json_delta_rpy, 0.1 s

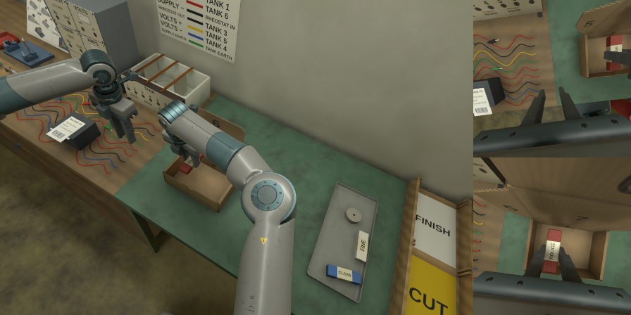R 687 151 974, 19 -3 -98, -14 -99 0, 33. L 640 364 1043, 1 0 -100, -12 -99 0, 36. Base. Camera 244 -118 1687, 59 14 -80, 36 -93 10

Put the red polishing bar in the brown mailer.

{"right": {"position": {"x": 0.3, "y": 0.3, "z": -21.5}, "grip": 0.00}, "left": {"position": {"x": 0.1, "y": -0.4, "z": 0.0}}}
